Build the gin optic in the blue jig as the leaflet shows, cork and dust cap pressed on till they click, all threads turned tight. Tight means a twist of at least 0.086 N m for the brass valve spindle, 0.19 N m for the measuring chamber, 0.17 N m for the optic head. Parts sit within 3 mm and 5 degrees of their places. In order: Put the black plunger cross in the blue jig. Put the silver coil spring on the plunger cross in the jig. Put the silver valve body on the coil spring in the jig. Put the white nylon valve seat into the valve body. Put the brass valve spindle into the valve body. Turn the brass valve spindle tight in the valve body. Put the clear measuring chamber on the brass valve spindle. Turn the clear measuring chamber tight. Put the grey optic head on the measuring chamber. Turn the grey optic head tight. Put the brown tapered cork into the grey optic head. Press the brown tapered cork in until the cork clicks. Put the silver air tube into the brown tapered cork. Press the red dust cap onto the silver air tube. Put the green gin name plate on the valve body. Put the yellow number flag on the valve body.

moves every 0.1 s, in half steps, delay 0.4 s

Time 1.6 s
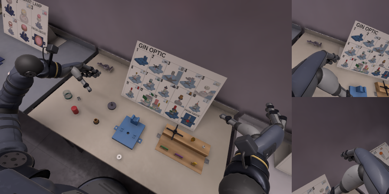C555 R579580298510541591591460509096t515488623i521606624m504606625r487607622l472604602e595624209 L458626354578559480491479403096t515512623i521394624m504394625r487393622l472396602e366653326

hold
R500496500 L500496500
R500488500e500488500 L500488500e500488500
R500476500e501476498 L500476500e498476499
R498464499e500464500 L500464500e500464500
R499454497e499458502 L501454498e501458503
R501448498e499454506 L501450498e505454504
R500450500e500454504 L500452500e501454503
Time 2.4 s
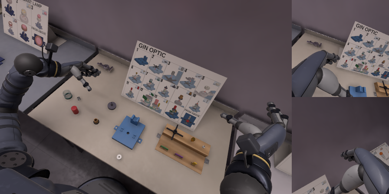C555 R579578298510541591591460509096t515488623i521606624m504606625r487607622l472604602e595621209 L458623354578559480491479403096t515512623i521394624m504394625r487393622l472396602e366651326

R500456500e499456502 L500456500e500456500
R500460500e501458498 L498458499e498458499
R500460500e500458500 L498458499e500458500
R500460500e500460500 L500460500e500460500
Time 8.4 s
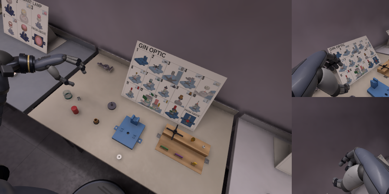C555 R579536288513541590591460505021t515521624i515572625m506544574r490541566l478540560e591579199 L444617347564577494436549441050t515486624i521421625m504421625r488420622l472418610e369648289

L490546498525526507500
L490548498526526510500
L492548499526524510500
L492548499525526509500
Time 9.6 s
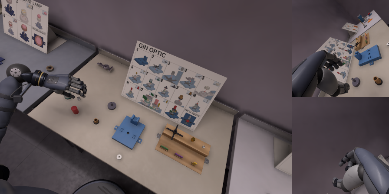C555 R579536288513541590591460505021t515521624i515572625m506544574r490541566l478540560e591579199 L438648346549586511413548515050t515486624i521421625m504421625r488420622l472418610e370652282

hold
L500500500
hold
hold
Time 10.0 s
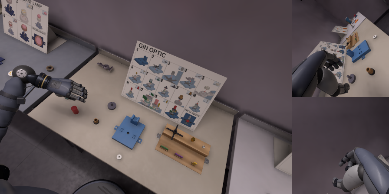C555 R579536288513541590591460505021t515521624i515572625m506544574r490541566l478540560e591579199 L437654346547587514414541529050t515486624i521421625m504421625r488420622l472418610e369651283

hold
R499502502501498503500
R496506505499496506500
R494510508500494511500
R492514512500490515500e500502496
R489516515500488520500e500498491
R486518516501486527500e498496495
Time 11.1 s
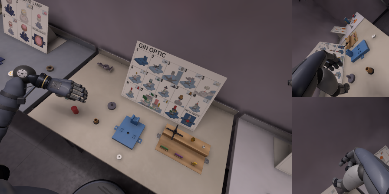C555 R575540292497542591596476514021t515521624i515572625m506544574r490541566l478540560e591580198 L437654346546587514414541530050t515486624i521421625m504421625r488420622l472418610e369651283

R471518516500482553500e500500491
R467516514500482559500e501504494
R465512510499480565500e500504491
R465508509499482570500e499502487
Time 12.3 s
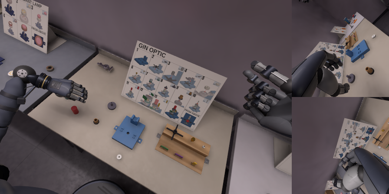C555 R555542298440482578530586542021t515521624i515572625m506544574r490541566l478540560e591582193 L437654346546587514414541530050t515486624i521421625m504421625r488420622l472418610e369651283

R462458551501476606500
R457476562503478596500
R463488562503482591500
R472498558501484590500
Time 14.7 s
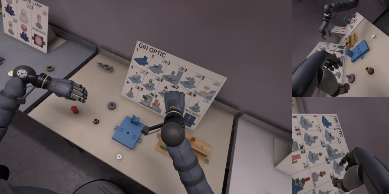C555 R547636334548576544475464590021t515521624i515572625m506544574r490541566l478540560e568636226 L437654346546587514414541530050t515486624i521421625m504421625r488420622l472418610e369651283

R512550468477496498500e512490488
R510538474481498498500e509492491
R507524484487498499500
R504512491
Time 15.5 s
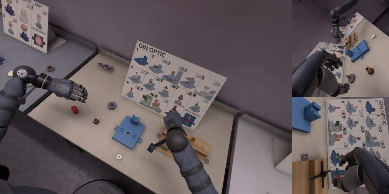C555 R552661320549585516469500595021t515521624i515572625m506544574r490541566l478540560e573633220 L437654346546587514414541530050t515486624i521421625m504421625r488420622l472418610e369651283

R504514502
R507532503502502501500
R509548504
R513552506
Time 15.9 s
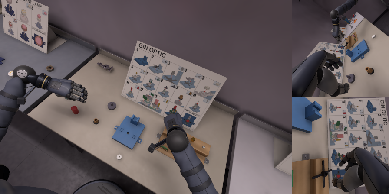C555 R552661320549586515469500595021t515521624i515572625m506544574r490541566l478540560e573633220 L437654346546587514414541530050t515486624i521421625m504421625r488420622l472418610e369651283

R517552506
R519546506
R515536505
R512524503
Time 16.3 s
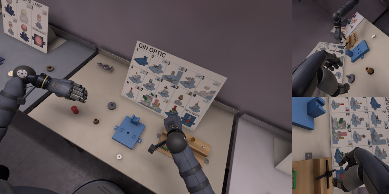C555 R554670321549586515470500595021t515521624i515572625m506544574r490541566l478540560e572635218 L437654346546587514414541530050t515486624i521421625m504421625r488420622l472418610e369651283

R508512501
hold
hold
hold
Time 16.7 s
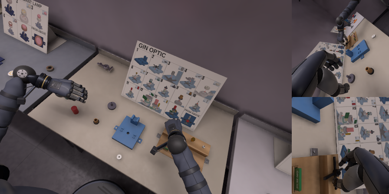C555 R558678322549586516470500595021t515521624i515572625m506544574r490541566l478540560e571637217 L437654346546587514414541530050t515486624i521421625m504421625r488420622l472418610e369651283

Rt500506500i500496500
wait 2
Rt500505500i500496500
Rt500504500i500496500
Rt500504500i500496500
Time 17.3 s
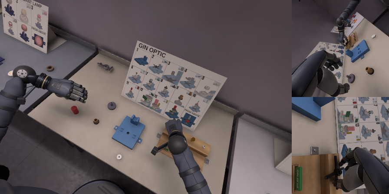C555 R558678322549586516470500595018t515524624i515570625m506543574r490541566l478540560e571637217 L437654346546587514414541530050t515486624i521421625m504421625r488420622l472418610e369651283

Rt500504500i500496500
Rt500499500i500496500
Rt500499500i500496500
Rt500505499i500496499
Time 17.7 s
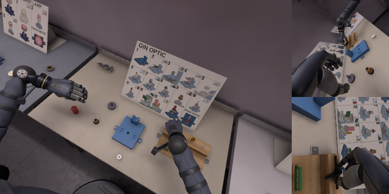C555 R558678322549586516470500595010t515529624i515566625m506543574r490541566l478540560e571637217 L437654346546587514414541530050t515486624i521421625m504421625r488420622l472418610e369651283

Rt501512497i501493498m500500497r500500497l501500498
Rt501511497i501495498
R500490500t501510497i501494498m500500497r500500497l501500497
R500474500i501493498m500500497r500500497
R492462488i501491498m500500497l501500498
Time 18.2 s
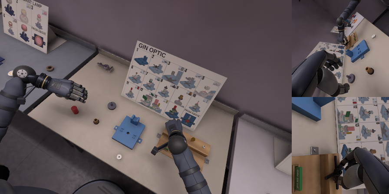C555 R558678322549586516470500595008t515530625i515562625m506543574r490541566l478540560e571637217 L437654346546587514414541530050t515486624i521421625m504421625r488420622l472418610e369651283

R476462465m500500497r500500497l501500498
R455468449500502500500t500509498i501490497m500500497r500500497l500500498
R434474446t500510498m500500497l500500498
R418480452t501512497i502488496m500500497r500501497l500500498e487514499
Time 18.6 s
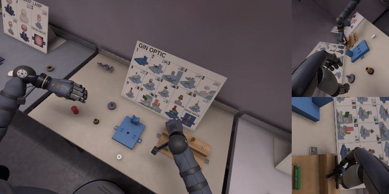C555 R558675322549586516470499595006t515532624i515563625m506544570r490540562l479540556e572636217 L437654346546587514414541530050t515486624i521421625m504421625r488420622l472418610e369651283

R406486465t501514496i502487496m500500497l500501498e477522516
R401492476t501516495i502486495r500501498l500501498e465530530
R399498485t502518494i503484494m500501498r500501498e455536541
R399500494l500501499
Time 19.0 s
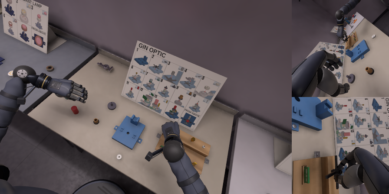C555 R547668312549586516471499596006t515532624i515562625m507544566r490540559l479540554e571638213 L437654346546587514414541530050t515486624i521421625m504421625r488420622l472418610e369651283

R398506503t502517494r500501499
R400512512r499502499
R403518525
R416524537
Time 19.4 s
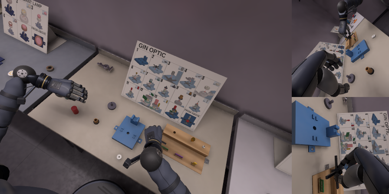C555 R526667307549586516471499596005t515533624i516562625m507545563r490542557l478541552e562645221 L437654346546588514414541530050t515486624i521421625m504421625r488420622l472418610e369651283

R434528545
R455528546
R475526541e474496530
R489518530
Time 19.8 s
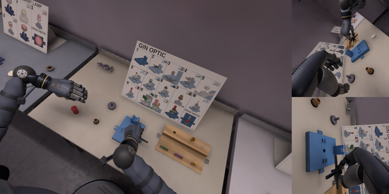C555 R505670311549586515471500596005t515533624i516562625m507545563r490543556l478542551e547651233 L437654346546587514414541530050t515486624i521421625m504421625r488420622l472418610e369651283

hold
hold
hold
hold
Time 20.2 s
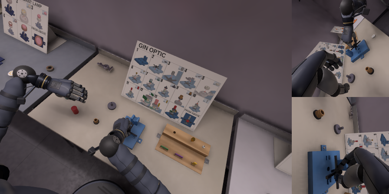C555 R497676320549586515471500596005t515533624i516562625m507545563r489543556l478542551e540651239 L437654346546587514414541530050t515486624i521421625m504421625r488420622l472418610e369651283

R501502498
R501504494504500500500
R500506491507498499500
R500508491
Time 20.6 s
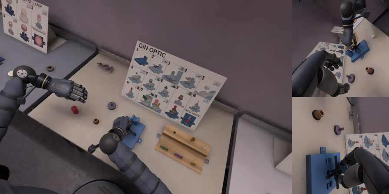C555 R496676321549586515471500596005t515533624i516562625m507545563r489543556l478542551e540651239 L437654346546587514414541530050t515486624i521421625m504421625r488420622l472418610e369651283

R501508494504500500500
R502510496t503517495
R501512498
R500512500
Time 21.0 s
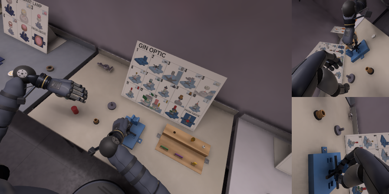C555 R496677319549585519470497595005t515533624i516562625m507545563r489543556l478542551e541652237 L437654346546587514414541530050t515486624i521421625m504421625r488420622l472418610e369651283

R500510500
R500510500
R500510500
R500510500
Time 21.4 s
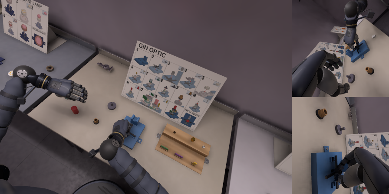C555 R497680319549585519470495595005t516533624i516562625m507545563r489543556l478542551e541653235 L437654346546587514414541530050t515486624i521421625m504421625r488420622l472418610e369651283

R500506500
hold
hold
Rt502509498i501492498
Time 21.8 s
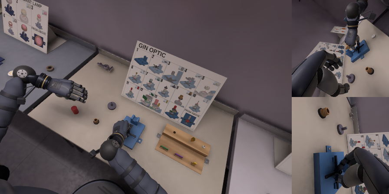C555 R497682319549585519470495595005t516533625i516562625m507545563r489543556l478542551e541653235 L437654346546587514414541530050t515486624i521421625m504421625r488420622l472418610e369651283

Rt501500500i500499500
Rt500499500i500501500
Rt500497500i500502500
Rt500497500i500503500
Rt500492500i500507500m500499503r500499502l500500502
Rt500494500i499505500m500499506r501496503l500499504
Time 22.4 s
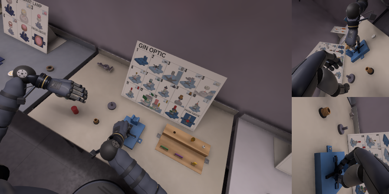C555 R497682319549585519470495595007t515532625i516563626m507545563r489543556l478542551e540653235 L437654346546587514414541530050t515486624i521421625m504421625r488420622l472418610e369651283

Rr500499505l500499503
Rm500500506r500499503l501498505
Rm500500505r500501505l501500503
Rm500499504
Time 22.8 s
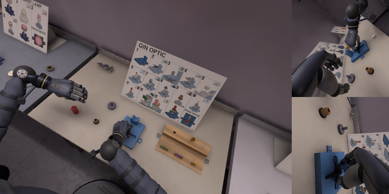C555 R497682319549585519470495595015t515526625i516568625m507544565r490543557l478541552e540653235 L437654346546587514414541530050t515486624i521421625m504421625r488420622l472418610e369651283

Rm500500502l500500502
Rm499500502r500500502
hold
hold
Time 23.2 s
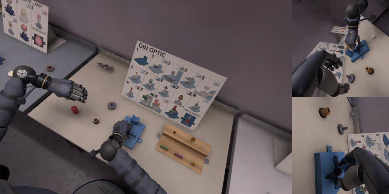C555 R497682319549585519470495595018t515524625i515570625m507544572r490541562l478540557e540653235 L437654346546587514414541530050t515486624i521421625m504421625r488420622l472418610e369651283

Rr500499501l501499501 Lt500501500i500499500m500501500
Lt500506501i499492501m500510497r500507498l500501500
Lt500515501i497483501m501528479r501526487l502517497
Lt500522499i495479499m502534460r502537468l506537483
Lt500520498i495482497m501522461r502531453l506540462
Lm501509474r502513461l504524456
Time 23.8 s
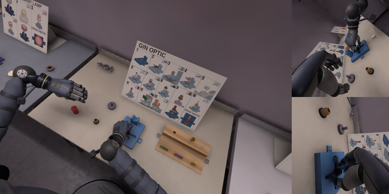C555 R497682319549585519470495595018t515524625i515570625m506543574r490540566l479539560e540653235 L437654346546587514414541530052t515487625i521418626m504423624r488421621l472419610e369651283

Lm501501488r501503478l501506469
Lm501501494l500500489
Lm500500496r500500498l501500498
R495492498i500501500 L498500504501498503500t500488502i500508502r500500498l500499497
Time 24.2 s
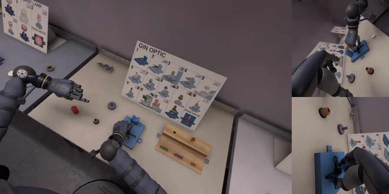C555 R497682319549585519470495595018t515524625i515570625m506543574r490540566l479539560e540653235 L437654346546587514414541530070t515511623i515395624m506456581r490460575l479462574e369651283

R485478493 L492500512501492507500t500484502i500512502l500499497
R487458490499496502500 L488500521500486511500t500485501i500512501
R500440489499490508500 L485506528500480515500t500491500i500512500
R523428482499484513500 L483512534503476519500t500492500i500511500
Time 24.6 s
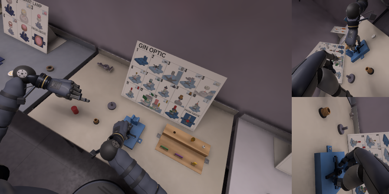C555 R496682319549585519470495595018t515524625i515570625m506543574r490540566l479539560e540653235 L437654347546588514413540529068t515510624i515396624m506457575r490460567l479462562e369651283

R547422473501478518500e578470473 L482518536504472521500t500489500i500512500
R567428464502476521500e596460451 L482524536506470520500t500490500i500511500
R581440457502474521500 L485530533506468520500t500492500i500511500e502504490
R587452452503474519500 L485534528509468519500t500492500i500505500e506508487
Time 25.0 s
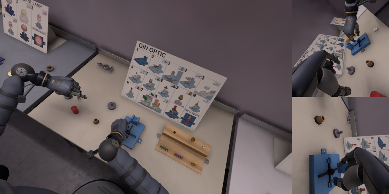C555 R496670317543587522464494593018t515524625i515571625m506543574r490540566l479539560e544651235 L433655353534592520406531517043t515493625i515413626m506457574r490460566l479461560e367649285

R593464450504474520500 L486538527509470519500t500493500i500506500e506512483
R594474448505472518500 L488544521512470518500t500497499i500506499
R596484447507472519500 L492546518513470519500t501486497i502519496m500500497r500500498l500500498
R593490450507474519500 L494544513512472516500t500495499i500504499m500499500r500500499l501500500
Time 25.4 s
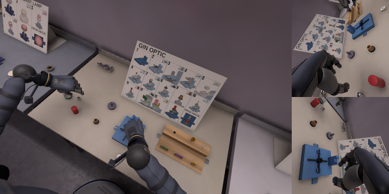C555 R511657308526592531449486585018t515524625i515571625m506543574r490540566l479539560e566642220 L429662361514594530401516496026t515482625i515426626m506457574r490460566l479461560e367649283

R588496454508478517500 L496540509512476512500t501488497i501509498m500500498r500499498l500500498
R584498459509480515500e517432413 L499536508511480509500t499506501i498491502m500500502r500500501l500500501
R582504460510480513500e499464425 L499530506509484509500l500500501
R577506460510480513500e488490440 L498524504507488508500t499508502i499492502
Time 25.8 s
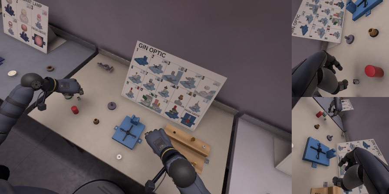C555 R530653297507592538435475572018t515524625i515571625m506543574r490540566l479539560e582623194 L426671365494592538403504475008t516471623i516439623m506457572r490460565l479461559e369652278

R563506467508482510500 L500514500506492505500
R546504475507486508500
R525502487
hold
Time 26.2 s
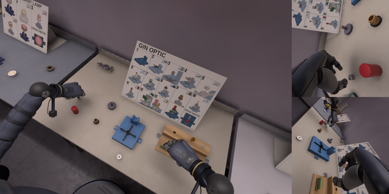C555 R547653288492589544428464559018t515524625i515571625m506543574r490540566l479539560e583614177 L425678367483589543407500464017t515476624i515430625m506457574r490460566l479461560e373656273

hold
hold
L496512500
L492524503
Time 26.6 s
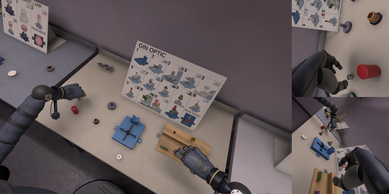C555 R553653285486587547426459554018t515524625i515571625m506543574r490540566l479539560e582614174 L425678366482588544407500462019t515477625i515430626m506457574r490460566l479461560e374657272

L491530509
L492530512
L494526513
L496520509
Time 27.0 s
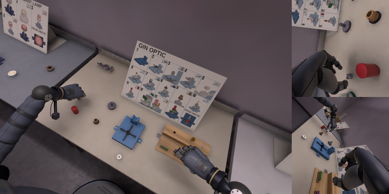C555 R553653285486587547426459554018t515524625i515571625m506543574r490540566l479539560e582614174 L424681367482588544407500462019t515477625i515430626m506457574r490460566l479461560e374657272

L498510504
hold
hold
L503500499t501494500i500506500
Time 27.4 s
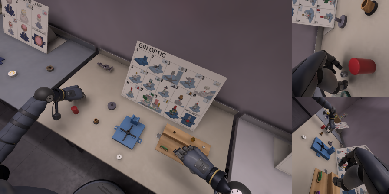C555 R553653285486587547426460554018t515524625i515571625m506543574r490540566l479539560e582614174 L423686369482588544407500462019t515477625i515430626m506457574r490460566l479461560e374657272

hold
Lt500494500i500507500
Lt500495500i500507500
Lt499496500i500507500
Lt500495500i501507500
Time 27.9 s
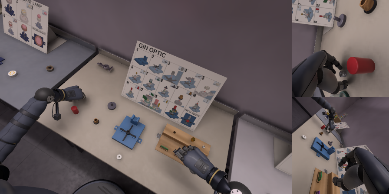C555 R553653285486587547426460554018t515524625i515571625m506543574r490540566l479539560e582614174 L423687369482588544407500462015t515474625i515432626m506457574r490460566l479461560e374657272

Lt500499499i501503499
Lt501495498i501506498m500500498r500500499l500500499
Lm500500497r500500497l500500497
Lt501493498i501506498
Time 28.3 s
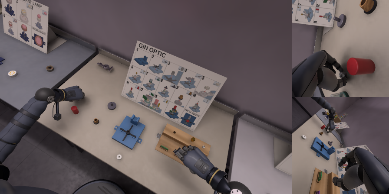C555 R553653285486587547426460554018t515524625i515571625m506543574r490540566l479539560e582614174 L423687369482588544407500462006t515469625i515439626m506457574r490460566l479461560e374657272

Lt501494499m500500497r500500497
Lm500500497r500499498l501499498
hold
hold
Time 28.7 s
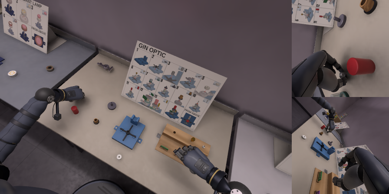C555 R553653285486587547426460554018t515524625i515571625m506543574r490540566l479539560e582614174 L423687369482588544407500462005t515469624i516441626m506456572r490460564l478461558e374657272

Li500505499m500500498r499499499l500500499
L501498498
L506484496500502500500
L512468492
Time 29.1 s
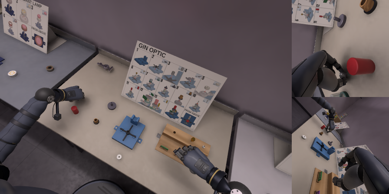C555 R553653285486587547426460554018t515524625i515571625m506543574r490540566l479539560e582614174 L423687369482588544407500462005t515469625i516441626m506456569r491459562l479460556e374657272

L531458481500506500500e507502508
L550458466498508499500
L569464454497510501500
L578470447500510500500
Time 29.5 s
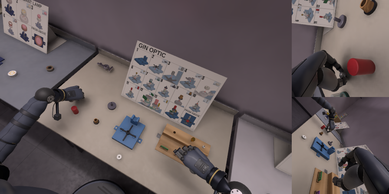C555 R553653285486587547426460554018t515524625i515571625m506543574r490540566l479539560e582614174 L424685369482588544407500463005t515468624i516441626m506456568r490459561l479460555e374657272

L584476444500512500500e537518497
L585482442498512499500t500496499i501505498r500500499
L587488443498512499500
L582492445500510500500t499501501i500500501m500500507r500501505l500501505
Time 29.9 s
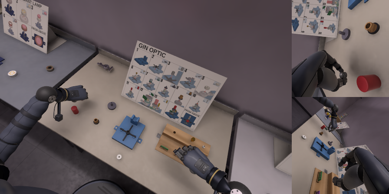C555 R553653285486587547426460554018t515524625i515571625m506543574r490540566l479539560e582614174 L436676361485588545405499469005t515468624i516441626m506456568r490459561l479460555e378658273

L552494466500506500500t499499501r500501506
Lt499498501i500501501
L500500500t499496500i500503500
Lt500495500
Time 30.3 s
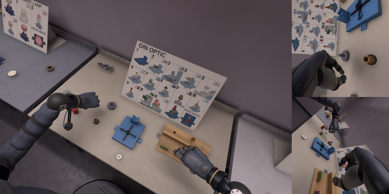C555 R553653285486587547426460554018t515524625i515571625m506543574r490540566l479539560e582614174 L454673348489588546403499477000t516463623i517448624m506456568r490459560l479460555e387662273

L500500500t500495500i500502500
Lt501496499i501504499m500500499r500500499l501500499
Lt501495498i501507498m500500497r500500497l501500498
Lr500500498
